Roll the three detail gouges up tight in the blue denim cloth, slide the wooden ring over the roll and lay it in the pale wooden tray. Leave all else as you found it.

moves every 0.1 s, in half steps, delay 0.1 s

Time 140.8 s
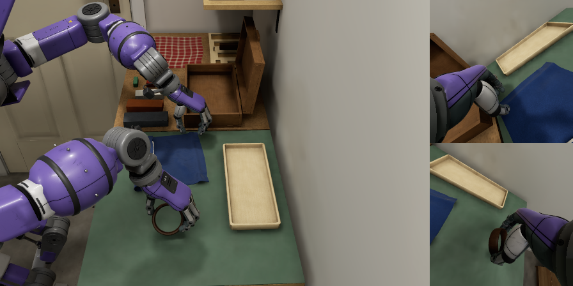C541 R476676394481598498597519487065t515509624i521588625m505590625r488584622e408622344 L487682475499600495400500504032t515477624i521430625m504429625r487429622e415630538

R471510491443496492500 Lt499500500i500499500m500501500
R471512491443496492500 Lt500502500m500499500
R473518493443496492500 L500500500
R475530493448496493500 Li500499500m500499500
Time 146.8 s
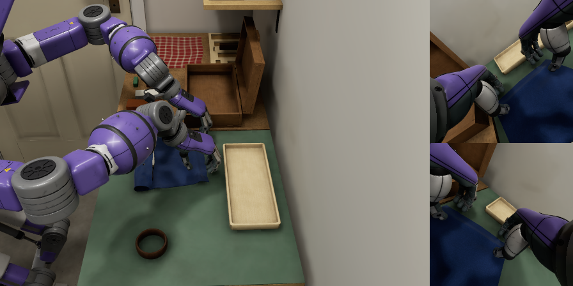C541 R493686443499600505598500522033t515523624i521570625m504571625r488571622e428632372 L488686475500600495400500504032t515476624i521430625m504429625r487429622e416632538

R499520498 L500518500
R500510500 L500508500
L500506500
hold
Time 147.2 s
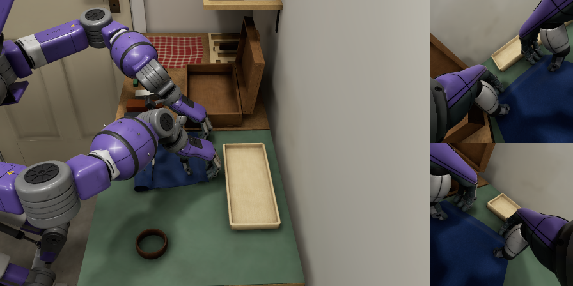C541 R493691443499600506598500522033t515523624i521570625m504571625r488571622e429634372 L488690475500600495400500505032t515476624i521430625m504430625r487429622e416635538

hold
Rt500504500i500495500m500495500r500494500 Lt500496500i500504500m500504500r500506500
hold
Rt500504500r500494500 Lm500504500r500506500
Rt500504500i500495500m500495500r500494500 Lt500496500i500504500m500504500r500506500
Rt500504500i500495500m500495500r500494500 Li500504500m500504500r500506500
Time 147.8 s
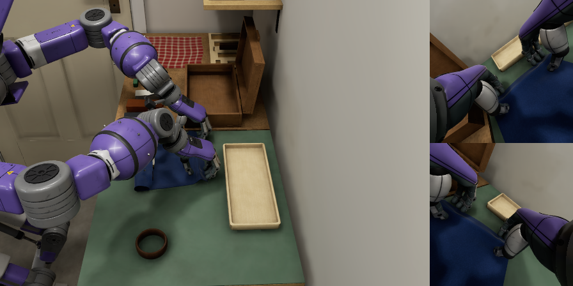C541 R493691443499600506598500521026t515526624i521566625m504566625r488565622e429634372 L488690475500600495400500505026t515474624i521433625m504433625r487435622e416635538

Rt500504500i500495500r500494500 Lt500496500i500504500m500504500r500506500
Rt500505500i500495500m500495500r500494500 Lt500496500i500504500m500504500r500506500
Rt500505500i500495500m500495500r500494500 Lt500495500i500504500m500504500r500506500
Rt500505500i500495500m500495500r500494499 Lt500495500i500504500m500504500r500506499
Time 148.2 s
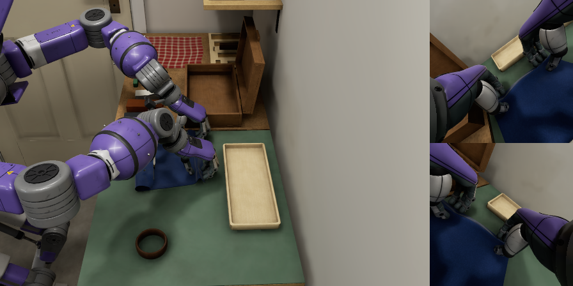C541 R493690443499600506598500521017t515529624i521561625m504561625r488558622e429634372 L488690475500600495400500505019t515472624i521437625m504438625r487442622e416635538

Rt500506500i500494500m500495500r500494499 Lt500495500i500505500m500504500r500506499
Rt500506500i500494500m500495500r500494500 Lt500495500i500505500m500504500r500506500
Rt500506500i500494500m500495500 Lt500494500i500505500m500505500r500505500
Rt500507500i500494499m500495500r500496500 Lt500494500i500505500m500505500r500504500
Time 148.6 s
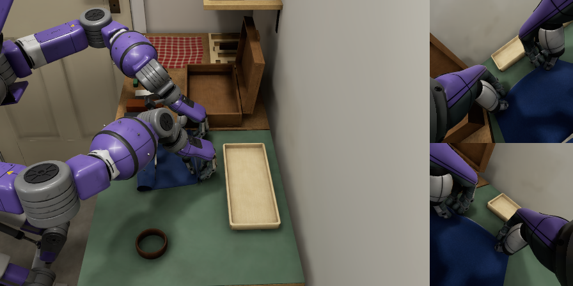C541 R493690443499600506598500521006t515534625i521554626m504555625r488551622e429634372 L488690475500600495400500505011t515468625i521442625m504443625r487449622e416635538

Rt499507499i500494498m500495500 Lt500493500i500505500m500505500
Rt499508499m500495500 Lt500493499i500506499m500505500
Rt500509497i499494498m501498499 Lt500492499i500506499m500505500
Rt501514495i499491497m501497498 Lt500496499i500506499m500505500
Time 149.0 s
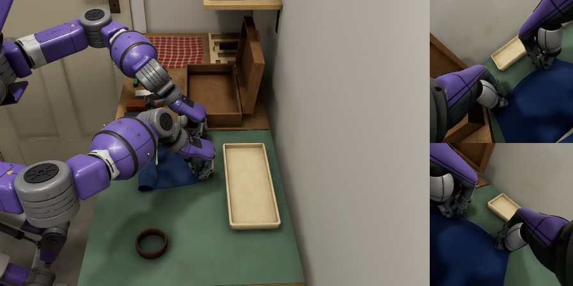C541 R493690443499600506598500522000t515537626i522551626m503550626r488547622e429634372 L488690475500600495400500505000t515463625i521447626m504449625r487453622e416635538

Rt501519493i498488495m501496497 Lt500495499i500502500m500501500
Lt501488497i499505498m500503498
Lt501482495i499508497m501504498
Lt502480493i499510496m501506497
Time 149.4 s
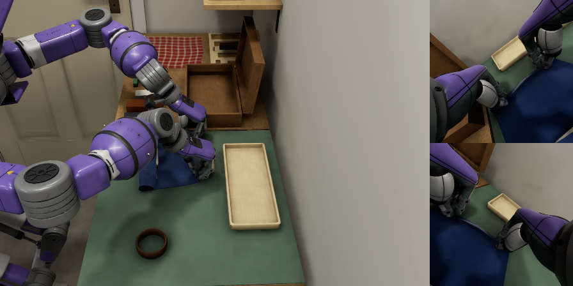C541 R493690443499600506598500522000t515538625i520551626m504549625r488547622e429634372 L488690475500600495400500505000t515463626i521449626m504450626r487453622e416634538

hold
R496496495500504500500 L499498498500502500500t501481493
R487480489500508500500 L494480492500508500500e497482502
R471464487500510500500 L479462488500512500500
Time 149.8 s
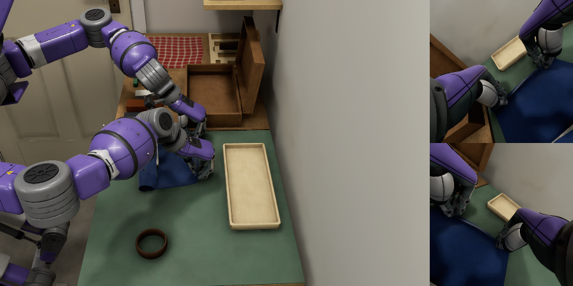C541 R492690443499600506598500520000t514538625i520552626m504549625r488547622e428634371 L488690475500600495400500506000t516462625i522448626m504451626r487453622e416634538

R453454487500510500500 L459450488500510500500
R439454490 L441454491
R427464491 L427466491500502500500
R420478491e479472471 L420482491
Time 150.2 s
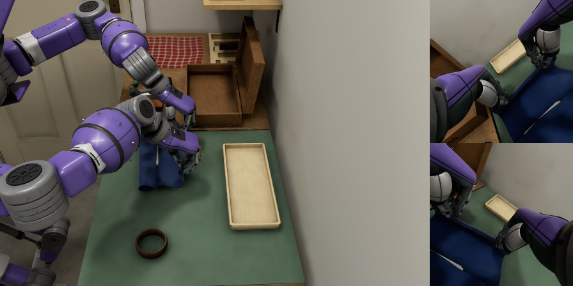C541 R480680440500600506599500514000t514538625i520552626m504549625r488547622e424628364 L476680472500600495401501512000t516462625i522448626m504451626r487453622e412629542

R415490492 L415494492
R414500493498500501500 L415500492e476490522
R415504492 L417504491e478486518
R414504490 L417506491
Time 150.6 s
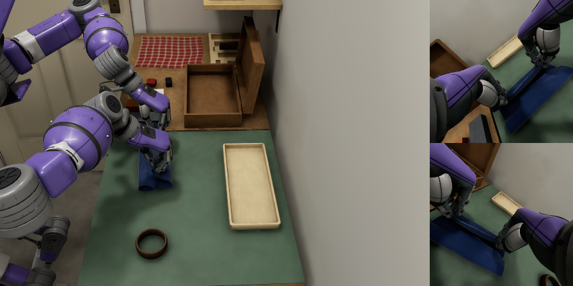C541 R464679439500600506599499514000t514538625i520552626m504549625r488547622e421625360 L461679471500600495401501512000t516462625i522448626m504451626r487453622e408628546

R417506491 L420508491
R425514492 L426514494
R435522495 L438522496
R449528497 L452526495
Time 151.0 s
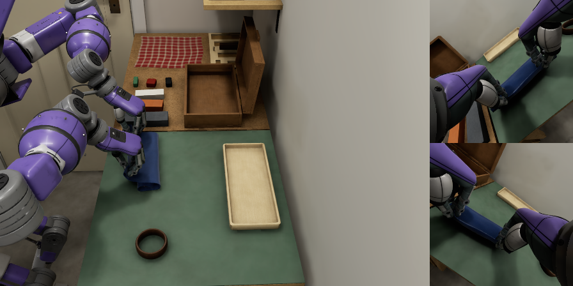C541 R447681437500600506599499514000t514538625i520552626m504549625r488547622e418624355 L444681469500600495401501512000t516462625i522448626m504451626r487453622e404627549

R462528498 L463528497
R475522496 L476522498
R489510498 L490510500
hold
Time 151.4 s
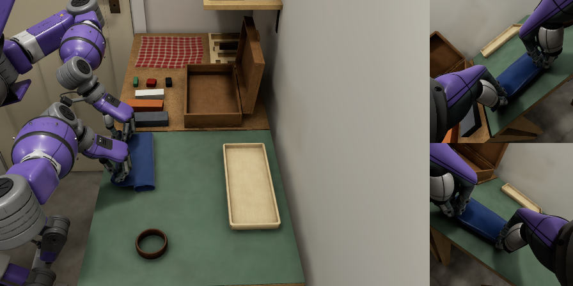C541 R440686437499600505599500514000t514538625i520552626m504549625r488547622e419626355 L437686469500600495401500512000t516462625i522448626m504451626r487453622e405629550

L500500500
hold
hold
hold
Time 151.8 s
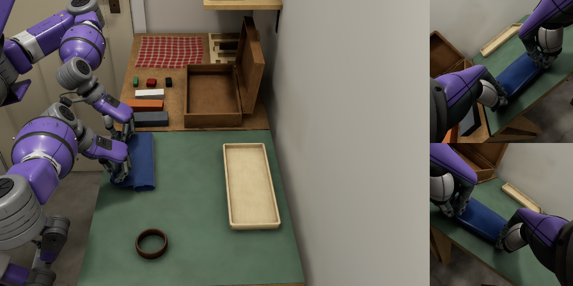C541 R440686437499600505599500514000t514538625i520552626m504549625r488547622e419626355 L437686469500600495401500512000t516462625i522448626m504451626r487453622e405630549

hold
Rt502515495i500490497m500498499r499502500 Lt501484494i498508497m500503498r500498500
Rt501503498i501501500m500507500r499511501 L498502501t500496497i499498499m499493499r499489501
R497502500t501490499i501514500m500517500r500516501 L497502500t499510499i499486500m500486500r500480501
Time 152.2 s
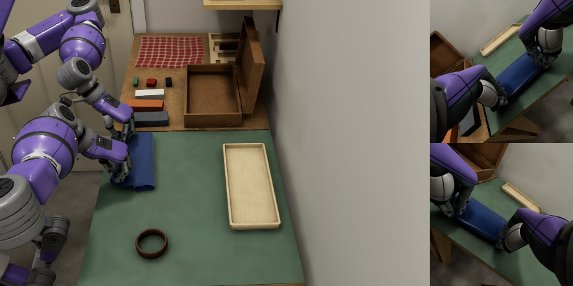C541 R440686437499600505599500514000t514538625i520552626m504550625r487548621e419626355 L437686469500600495401500512000t516461625i522448626m504450626r487452621e405629549

Rt500485500i501518500r500517500 L497502500t500516499i499484499m500483500r500480500
R497504500t500484500i500518499m500513500r501511499 L497502500t500517501i499483500m500487500
Rt500491500i500509499m500508500r500509499 Lt500509500i500491499m500491499r501493499
R497502500t500497500 L498502501i500497500m500495500
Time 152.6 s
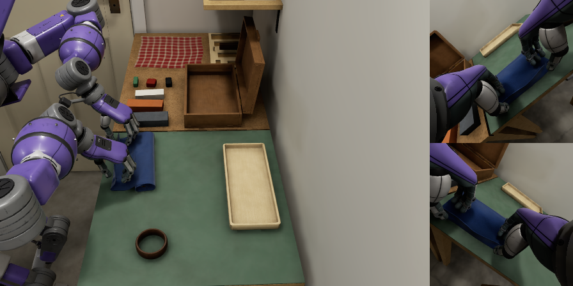C541 R440687437499600505599500514029t515524624i521569625m504567625r487566621e419626355 L437687469500600495401500512029t515476624i521431626m504433625r487431622e405630549

R496504501m500502500 L496504501
R486510498499500506500e501496502 L487512499502500506500e502498496
R479518495498500511500 L480518500501500512500e502494496
R475512493498500514500 L477512499502500516500e502492496
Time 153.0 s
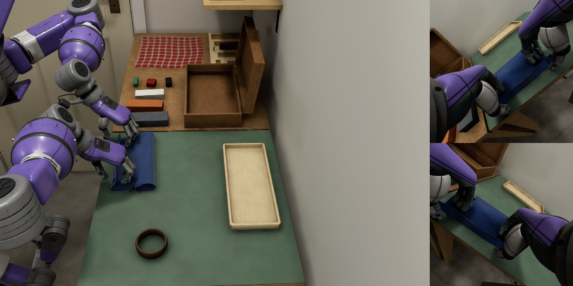C541 R437688436497600505599503514033t515523624i521570625m504570625r487570621e419626355 L435688469497600496401497512032t515477624i521430625m504429625r488429621e405630549

R475506493497500517500 L473504500502500516500
R475498496497500517500 L473498500502500516500
R475500496497500517500 L471500501502500516500
R476498495499500516500 L476498500502500516500
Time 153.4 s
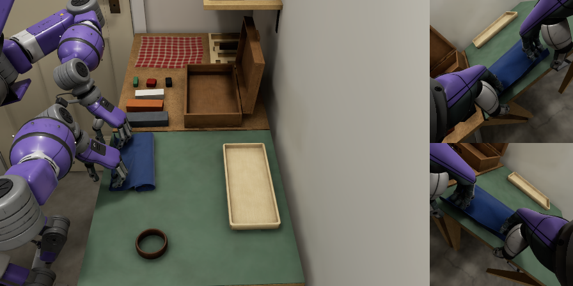C541 R431689435484599503598516514033t515523625i521570625m504570625r487570621e419626355 L428689469484599497402485512032t515477624i521430625m504429625r488429621e405628549

R481498494499500516500 L478500501502500516500
R484498495498500514500 L483500500502500513500
R486500498498500511500 L486500501502500513500
R488500497498500511500 L488500501501500512500
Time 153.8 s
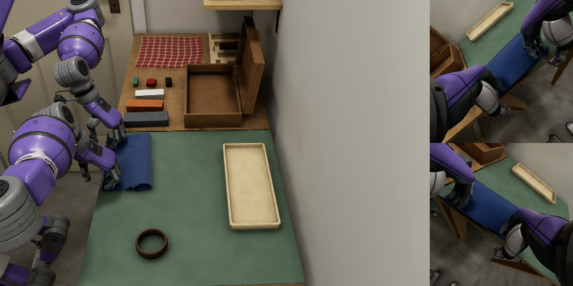C541 R427689434475597502596525514033t515523625i521570625m504570625r487570621e418626354 L424689469475597498404476512032t515477624i521430625m504429625r488429621e405628549

R488498497498500511500 L488500501501500512500
R490488497499500508500 L488490501m500501500
R493478497 L490478500501500504500
R494466499499500498500 L494466499500500500500
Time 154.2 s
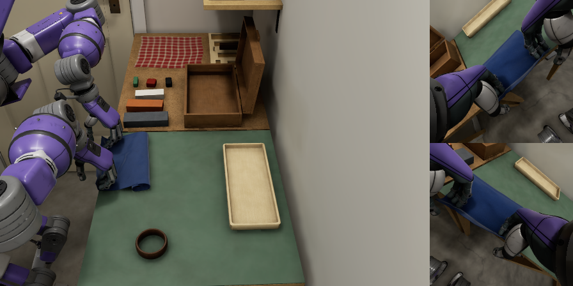C541 R425687433469595501594531514033t515523625i521570625m504570625r487570621e418626354 L422687469469595499405470511032t515477624i521430625m504430625r488429621e405627548

R497462500499500496500 L499462498500500497500
R498472501 L500472500m500499500
Re496488501
hold
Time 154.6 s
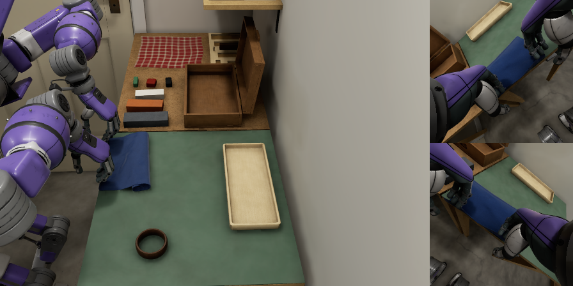C541 R424681433470596501595529513033t515523625i521570625m504570625r487570621e416622353 L421681469470595499405471511032t515477624i521430625m504430625r488429621e404624548

hold
hold
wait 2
R512494482t500497500i500503500m500503500r500503500 L510500490499494491500e506488488
R523486464t500492500i500508500m500509500r500509500 L519498479500488483500
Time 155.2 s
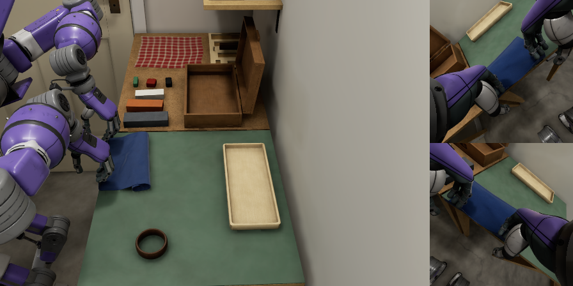C541 R424681433470596501595529513033t515523625i521570625m504570625r487570621e416621354 L421681469470595499405470511032t515477624i521430625m504429625r488429621e404624548

R539484445490502497500t500486500i500514500m500514500r500513500 L527496463502482472500
R553490437480504492500t500483500i500517500m500517500r500515501 L534496455503478466500
R565494433469508488500t500482500i500518500m500517500r500517500 L539496452502476462500
R569498435462508485500t500482500i500518500m500518500r500518500e503484510 L538498453500476463500
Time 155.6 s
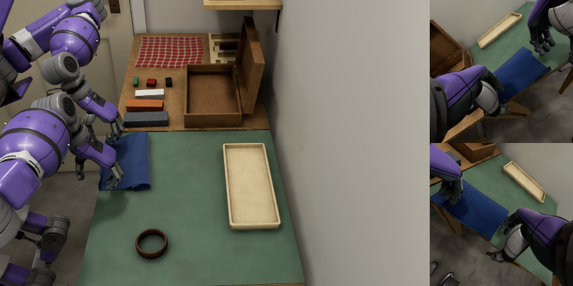C541 R432679423473596495595528510058t515511625i521584625m504584625r487583622e411622347 L427681462488599497401488500032t515477624i521430625m504429625r488429621e411619539

R574500435458508483500t500483498i500513500m500517500r500515500e510484520 L531498461501480470500
R573502437458508483500e513486525 L523498474500486480500
R573502437458508483500i500505499r500507500e514490522 L512498486499494488500
R572502438458508483500e516492525 L502500496499498496500
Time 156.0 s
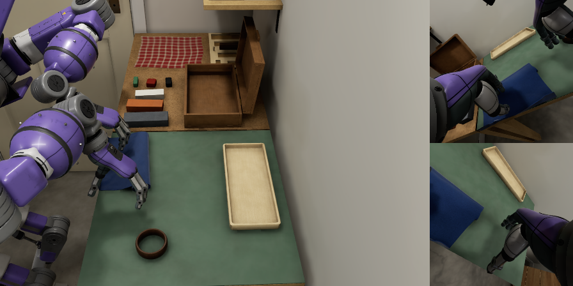C541 R447678408481593470598519498096t515490624i521603625m504605625r487602622e413619350 L435680454510599497402509485032t515477624i521430625m504429625r488429621e419616524

R573504437460508482500
R570504440461508484500
R555504453469506488500 L500502500
R538502467479504491500
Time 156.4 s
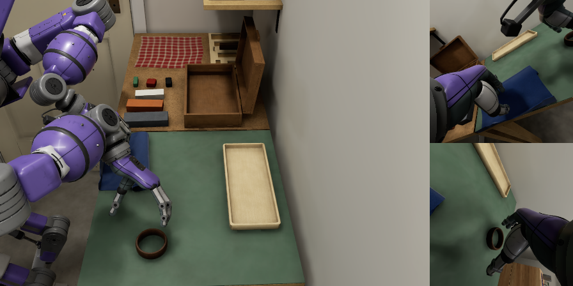C541 R462679394488583445599506488096t515488623i521606624m504606625r487607622e416618355 L435680454512599497402511484032t515477624i521430625m504429625r488429621e419616523

R520502483488502494500
R510502493
hold
R502500499
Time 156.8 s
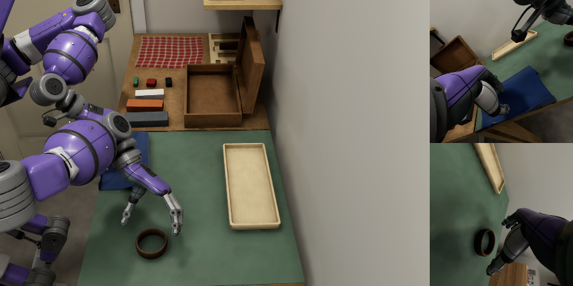C541 R468679389490577437599500485096t515488623i521606624m504606625r487607622e417619357 L435680454512599497402511484032t515477624i521430625m504429625r488429621e419616523

hold
hold
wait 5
Lt504498501i500496500
Lt528485498i501477500m500487503r499495501
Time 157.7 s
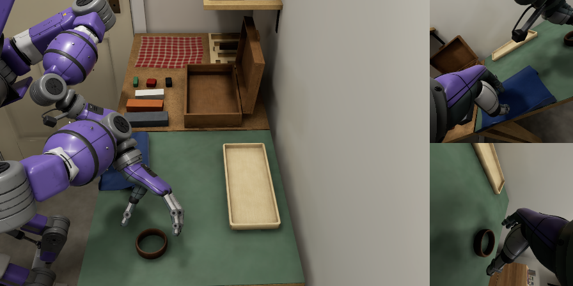C541 R468679388491577437599500485096t515488623i521606624m504606625r487607622e417619357 L435680454512599497402511484032t515477624i521430625m504429625r488429621e419616523

Lt548465485i503454492m500459502r498478502
Lt548446468i505437476m500440492r497454496
Lt522438456i504454476m500438479r496442484
Lt494449462i503475482r497450476
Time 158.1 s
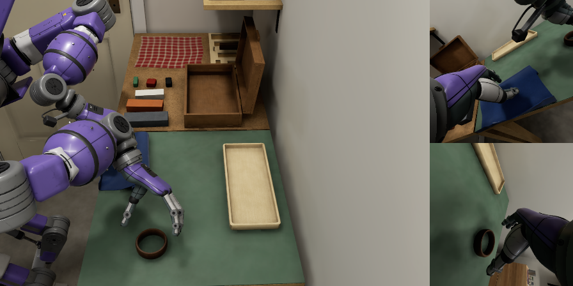C541 R468679388491577437599500485096t515488623i521606624m504606625r487607622e417619357 L435680454512599497402511484044t568437605i524374613m504381625r485396622e419616523

Lt485470477
Lt492490493i501494494m501491491
Lt494497499m501493493r499495495
hold
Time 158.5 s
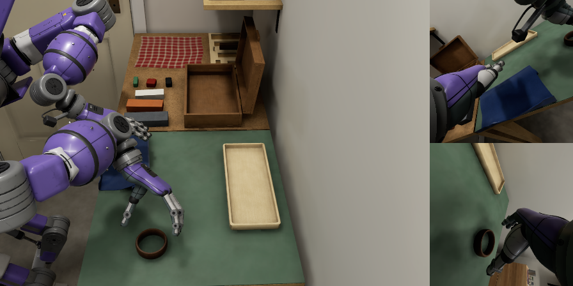C541 R468679388491577437599500485096t515488623i521606624m504606625r487607622e417619357 L435680454512599497402511484027t559398575i526360601m504352607r483358600e419616523

Lt497498499
hold
hold
hold
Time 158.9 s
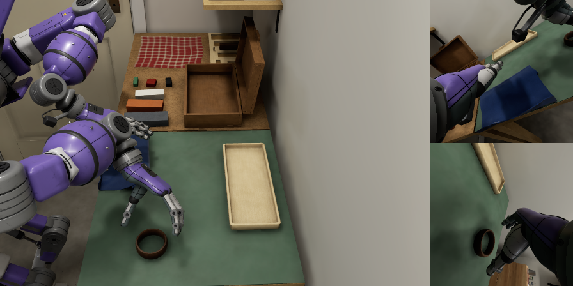C541 R468679388491577437599500485096t515488623i521606624m504606625r487607622e417619357 L435680454512599497402511484029t556396575i527357597m505347602r482355598e419616523

Lt501500500
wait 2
Lt497499500
Lt496499500
Lt497499500
Lt501500500
